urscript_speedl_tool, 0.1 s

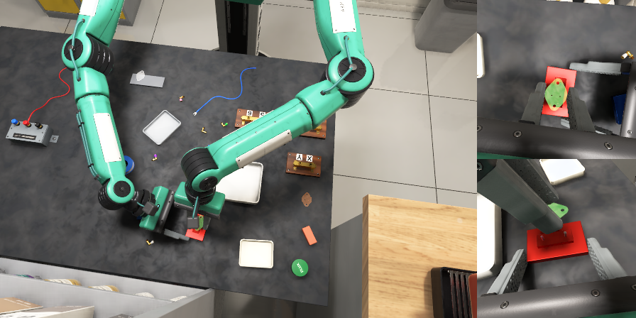R -137 864 143, 78 58 -23, -28 0 -96, 79. L -105 815 133, -12 92 -38, -96 -1 29, 28. Base. Camera 880, 0 94 35, 100 0 0

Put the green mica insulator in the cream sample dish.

speedl(in_tool([0.000, 0.000, 0.000, 0.00, 0.00, 0.00]), a=5) # right
rq_move(85) # right
speedl(in_tool([0.058, -0.204, -0.063, 0.03, -0.27, -0.01]), a=5) # left
rq_move(192) # left
set_base([0.000, 0.000, 0.00])
